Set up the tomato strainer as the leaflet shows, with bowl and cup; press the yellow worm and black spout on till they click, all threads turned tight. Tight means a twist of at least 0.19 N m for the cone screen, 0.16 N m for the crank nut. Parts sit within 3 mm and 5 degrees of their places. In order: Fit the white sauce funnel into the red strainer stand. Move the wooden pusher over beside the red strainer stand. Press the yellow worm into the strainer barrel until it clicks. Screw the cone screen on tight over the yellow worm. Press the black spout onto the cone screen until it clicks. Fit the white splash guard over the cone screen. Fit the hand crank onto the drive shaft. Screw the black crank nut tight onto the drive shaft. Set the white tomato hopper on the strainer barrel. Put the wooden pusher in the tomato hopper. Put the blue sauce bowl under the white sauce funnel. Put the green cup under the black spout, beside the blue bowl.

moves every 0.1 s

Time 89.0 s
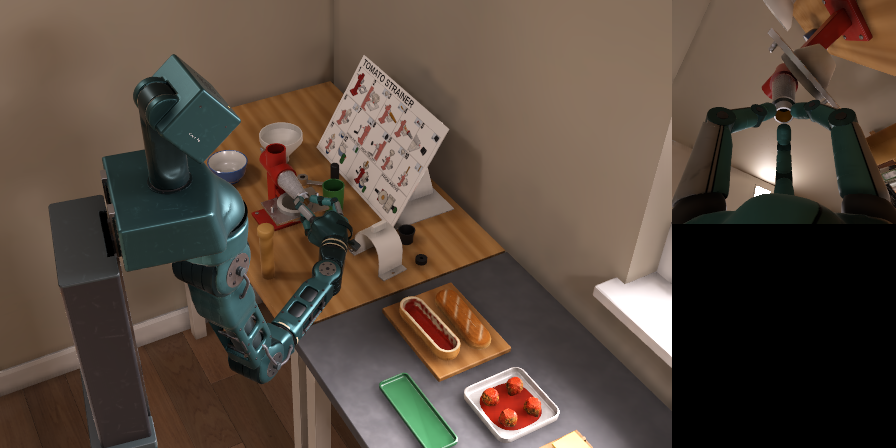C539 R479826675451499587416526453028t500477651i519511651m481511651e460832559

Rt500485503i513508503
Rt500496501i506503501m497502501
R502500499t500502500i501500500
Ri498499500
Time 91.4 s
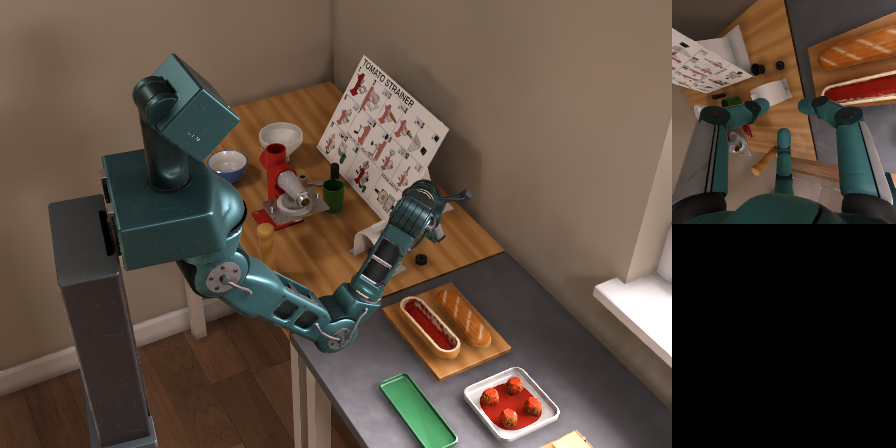C539 R545803627512587548469549419041t500471653i524514653m475514653e496815565

R535476471478507479500
R527481478483506484500
R518487486489504490500
R509493493494502495500
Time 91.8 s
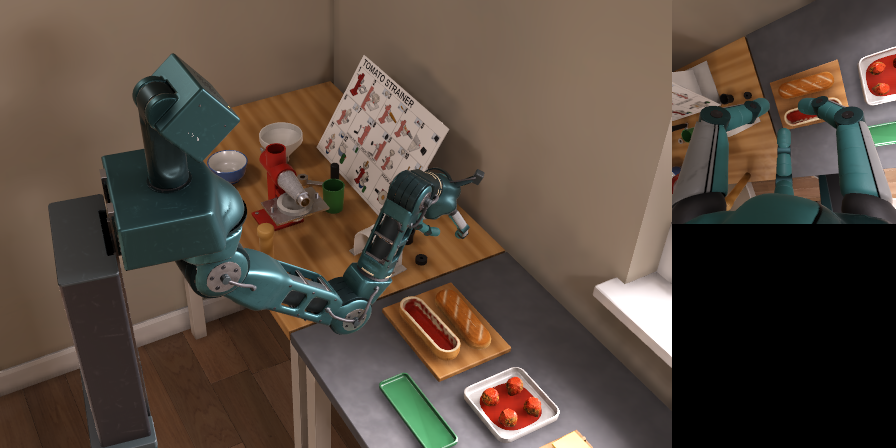C539 R557796618534590527472537412041t500471653i524514653m475514653e502807570

hold
hold
hold
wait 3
R491506509505494501500
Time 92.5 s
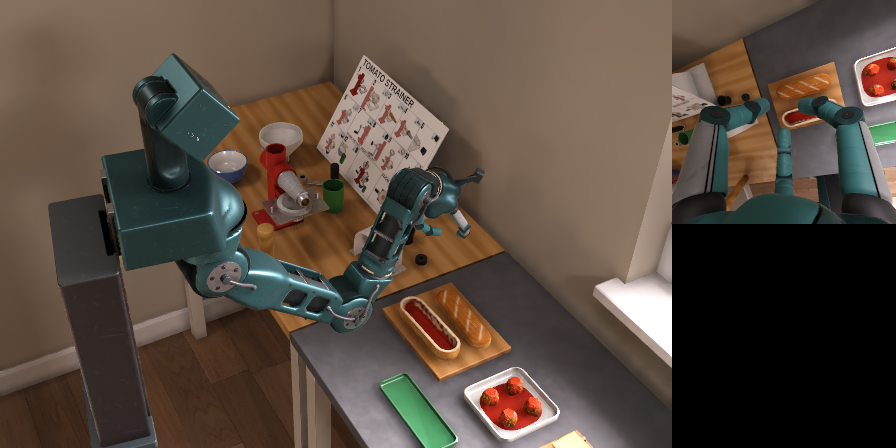C539 R557796619534590527473537411041t500471653i524514653m475514653e502806570

R481513518511487503500
R472519527516481505500
R465522533520476507500
R460524536523475508500
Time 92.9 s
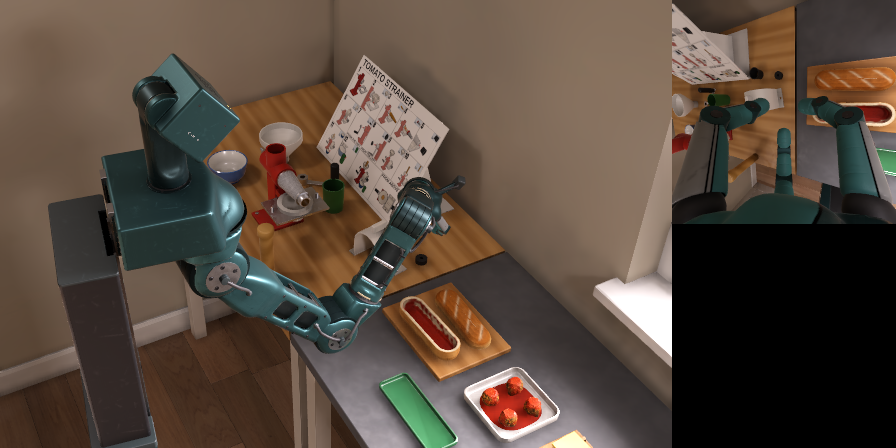C539 R542804632513581557495558418041t500471653i524514653m475514653e496815564

R457524537524476508500
R455524537525477507500
R454524536525479507500
R452524535525481508500
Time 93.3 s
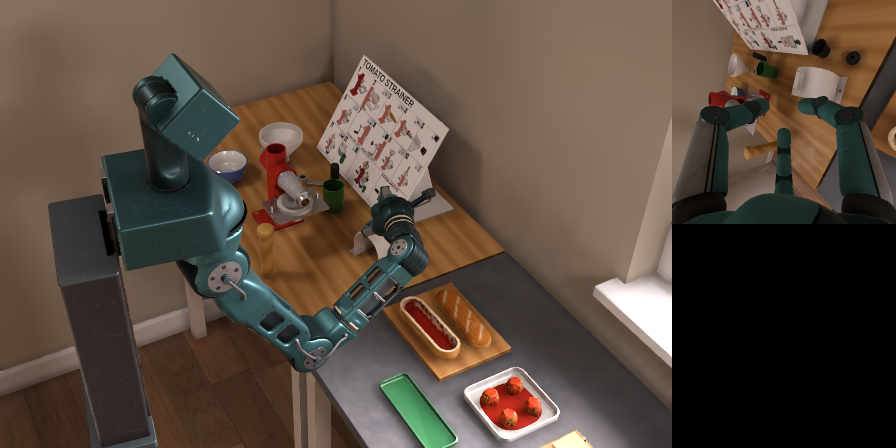C539 R521814648482555581510583446041t500471653i524514653m475514653e484824560

R451523534524482508500
R450522533524485507500
R450521532524488507500
R450518530522490507500
